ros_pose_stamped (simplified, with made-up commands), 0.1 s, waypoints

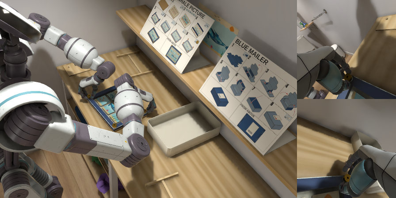R 665 118 53, 0 -1 -100, 90 -43 1, 34, tips 23 30 153, 34 83 155, 9 84 155. L 427 373 53, 0 0 -100, 84 -55 0, 13, tips 16 -42 152, 34 -77 155, 9 -74 154. Base. Camera -26 -972 1342, 40 61 -68, 86 -51 5
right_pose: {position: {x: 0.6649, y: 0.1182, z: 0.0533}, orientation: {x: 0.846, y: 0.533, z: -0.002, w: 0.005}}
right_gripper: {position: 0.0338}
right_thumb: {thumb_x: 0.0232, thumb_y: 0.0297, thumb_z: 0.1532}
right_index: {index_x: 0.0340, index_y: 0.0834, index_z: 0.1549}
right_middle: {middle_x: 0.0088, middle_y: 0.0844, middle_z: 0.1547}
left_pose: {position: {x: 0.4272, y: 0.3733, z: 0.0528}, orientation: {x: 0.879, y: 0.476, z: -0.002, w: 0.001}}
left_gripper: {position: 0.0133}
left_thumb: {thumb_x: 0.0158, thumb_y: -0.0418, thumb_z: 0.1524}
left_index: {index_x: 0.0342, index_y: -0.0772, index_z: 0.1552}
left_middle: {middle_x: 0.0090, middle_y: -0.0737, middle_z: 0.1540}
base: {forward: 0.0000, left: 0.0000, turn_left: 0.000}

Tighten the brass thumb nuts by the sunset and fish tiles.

right_pose: {position: {x: 0.6614, y: 0.1153, z: 0.0517}, orientation: {x: 0.693, y: 0.721, z: -0.003, w: 0.001}}
right_gripper: {position: 0.0350}
right_thumb: {thumb_x: 0.0223, thumb_y: 0.0284, thumb_z: 0.1535}
right_index: {index_x: 0.0340, index_y: 0.0818, index_z: 0.1549}
right_middle: {middle_x: 0.0088, middle_y: 0.0833, middle_z: 0.1547}
left_pose: {position: {x: 0.4271, y: 0.3734, z: 0.0515}, orientation: {x: 0.879, y: 0.477, z: -0.003, w: -0.002}}
left_gripper: {position: 0.0000}
left_thumb: {thumb_x: 0.0209, thumb_y: -0.0445, thumb_z: 0.1523}
left_index: {index_x: 0.0328, index_y: -0.0711, index_z: 0.1533}
left_middle: {middle_x: 0.0093, middle_y: -0.0736, middle_z: 0.1541}
base: {forward: 0.0001, left: 0.0002, turn_left: -0.001}
